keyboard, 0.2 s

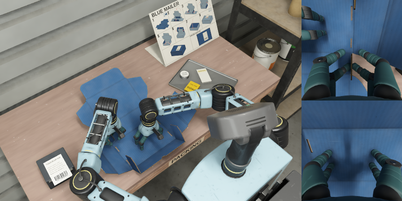R -8 1176 734, 0 100 0, -78 0 -62, 90, tips 19 -53 131, 19 53 131, -19 52 131, -19 -53 131. L -162 1121 705, -1 100 1, -78 0 -63, 29, tips 19 23 131, 19 -23 131, -19 -7 127, -19 7 127. Base. Camera 1193, 0 78 63, 100 0 0

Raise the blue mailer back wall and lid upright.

R> x2 middle 0 1 0 L> d12 f5 s16 x1
